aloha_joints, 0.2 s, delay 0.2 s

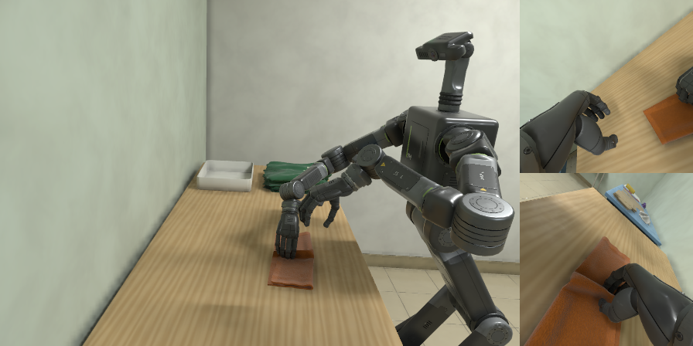R joints 54 23 -79 78 84 -48 -44, 442 6 18, 1 2 -100, 7 100 2, 14, tips 16 36 122, 21 65 124, 4 66 124, -12 64 122, -28 66 109. L joints 52 69 -54 139 41 -79 65, 398 248 252, 14 0 -99, -99 1 -14, 40, tips 14 -19 124, 21 -74 125, 4 -75 125, -13 -75 122, -28 -77 110. Torso joints 377. Base. Camera 535 1233 678, 2 -96 -29, -100 -4 5
[0.905, 1.211, -0.945, 2.419, 0.712, -1.375, 1.131, 0.42, 0.014, -0.019, 0.124, 0.021, -0.074, 0.125, 0.004, -0.075, 0.125, -0.013, -0.075, 0.122, -0.028, -0.077, 0.110, 0.941, 0.407, -1.383, 1.358, 1.468, -0.831, -0.760, 0.15, 0.016, 0.036, 0.122, 0.021, 0.065, 0.124, 0.004, 0.066, 0.124, -0.012, 0.064, 0.122, -0.028, 0.066, 0.109, 0.377, 0.000, 0.000, 0.000]

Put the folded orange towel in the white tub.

[0.905, 1.211, -0.945, 2.418, 0.713, -1.375, 1.131, 0.42, 0.015, -0.020, 0.124, 0.021, -0.074, 0.125, 0.004, -0.075, 0.125, -0.013, -0.075, 0.122, -0.028, -0.077, 0.110, 0.938, 0.406, -1.385, 1.353, 1.469, -0.830, -0.764, 0.00, 0.019, 0.065, 0.108, 0.021, 0.046, 0.118, 0.004, 0.056, 0.121, -0.012, 0.060, 0.122, -0.028, 0.062, 0.109, 0.377, 0.000, 0.000, 0.000]
